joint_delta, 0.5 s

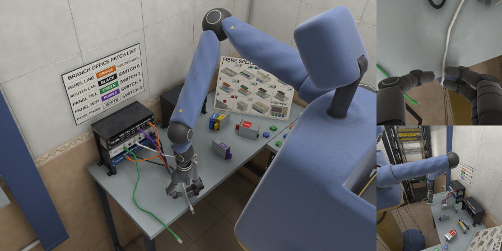R joints 100 3 -128 121 -53 -8 -44, 490 66 45, -2 -1 -100, -42 -91 1, 18, tips 0 -21 158, 15 20 160, -15 19 160. Torso joints 885. Base. Camera -125 637 1205, 54 -51 -67, -69 -73 1

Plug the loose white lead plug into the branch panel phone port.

R484522499505494479450501t500499501i500500500m500500500 T498 B500500500
